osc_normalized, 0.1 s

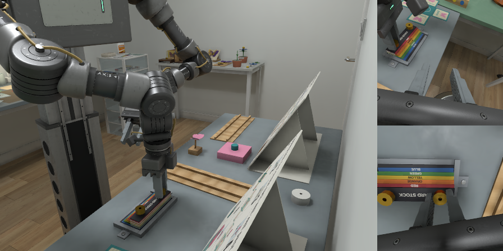R 473 -11 49, 0 0 -100, -49 87 0, 22. L 298 21 132, 37 -73 -57, -89 -46 0, 38. Base. Camera 990 -407 487, -66 65 -37, 71 70 -3

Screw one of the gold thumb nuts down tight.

[0.000, 0.000, 0.000, 0.000, 0.000, -0.167, 0.68, 0.000, 0.000, 0.000, 0.000, 0.000, 0.000, 0.31, 0.000, 0.000, 0.000]
